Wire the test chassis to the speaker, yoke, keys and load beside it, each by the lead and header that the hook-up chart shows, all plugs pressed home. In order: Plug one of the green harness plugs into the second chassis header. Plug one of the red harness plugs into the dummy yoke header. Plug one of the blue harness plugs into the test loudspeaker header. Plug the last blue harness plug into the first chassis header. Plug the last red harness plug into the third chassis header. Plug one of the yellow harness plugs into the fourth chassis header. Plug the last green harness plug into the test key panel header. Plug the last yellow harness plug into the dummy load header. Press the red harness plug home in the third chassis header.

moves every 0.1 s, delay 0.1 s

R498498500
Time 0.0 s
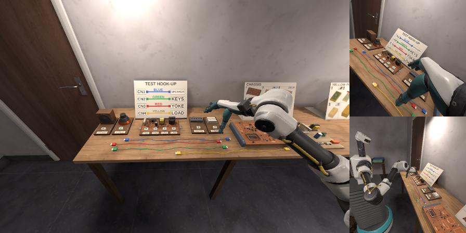C537 R543580350466593513464474590096t515488623i521606624m504606625r487607622l472604602e614579266 E487532

Rm500498500
Ri498500500m500481499r500489501l500498501
Ri496500500m500456485r500458494l502476507
Ri495500500m502444462r502436467l506446496
Ri496500500m502457456r503447447l507438468
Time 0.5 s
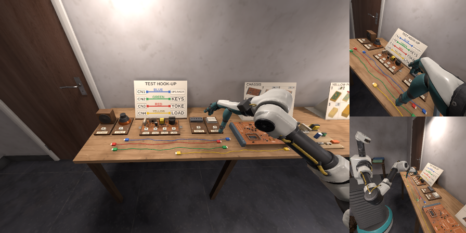C537 R543580350466593513464475590087t515488623i518605624m504574619r487580621l473591608e614579266 E487532

Rm502480467r502475452l504460454
hold
Rm500498493l501500483
Rt500501501i500498501m500500495r500500498l501500495
R498507501499500501500t500512501i500483501l501500497
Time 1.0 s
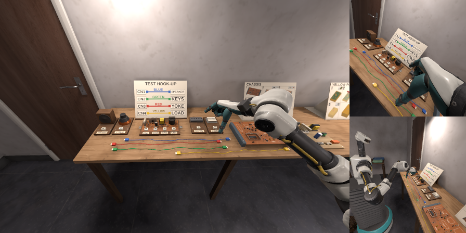C537 R543580350466593513464475590071t515488623i515605624m506543577r490540567l478539562e614579266 E487532

R496520504496500504500i500484501
R496527506495500506500t500514501i500487500
R496526507496500505500i500489500l500500499
R497516504498500503500t500505498i500487500
R497507501t500509499i500487500
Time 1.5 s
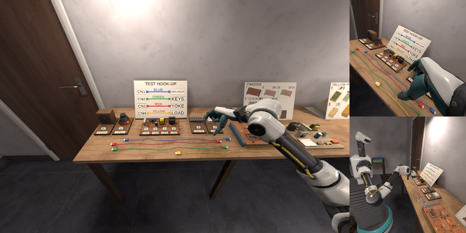C537 R542590352459591507466477591046t515503625i515584625m506543574r490540567l479539560e611587265 E487532

Rt500511500i500488500
Rt500512500i500489500
Rt500511500i500495500
Rt500510500i500495500
Rt500510500
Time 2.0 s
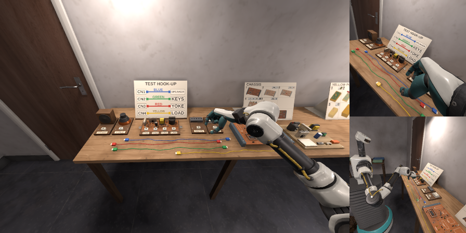C537 R542592352459591507466477591023t515518624i516569625m506543574r490540567l478539560e610589265 E487532

R498497499t500499500r500500499
R497496499t500501500
Rt500501500i500498500
R498497500t500509499i500493498m500500499r500501499l501500499
Rt500502500i499499500m500500501r500501500l501500500
